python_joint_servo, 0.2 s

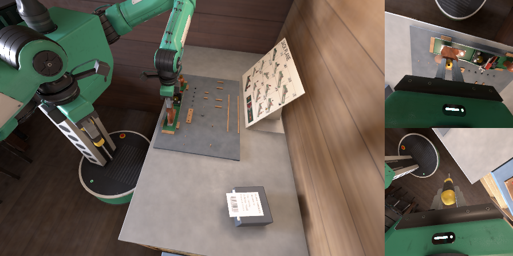R joints 117 60 -78 127 -56 108 5, 376 -257 335, -1 1 -100, 94 -35 -1, 28. L joints 116 27 -113 120 107 -70 98, 453 67 143, -1 -1 -100, -22 97 0, 16. Torso joints 614. Base. Camera 694 -435 716, -15 57 -81, 95 31 4
right.servo_j([2.045, 1.050, -1.362, 2.219, -0.978, 1.884, 0.079])
right.gripper.move(0.028)
left.servo_j([2.033, 0.477, -1.964, 2.087, 1.868, -1.229, 1.702])
left.gripper.move(0.016)
torso.move(0.614)
base.move(0.000, 0.000, 0.000)

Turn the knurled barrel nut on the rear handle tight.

right.servo_j([2.046, 1.050, -1.362, 2.219, -0.977, 1.884, 0.080])
right.gripper.move(0.000)
left.servo_j([1.987, 0.492, -1.913, 2.088, 1.842, -1.278, 1.235])
left.gripper.move(0.000)
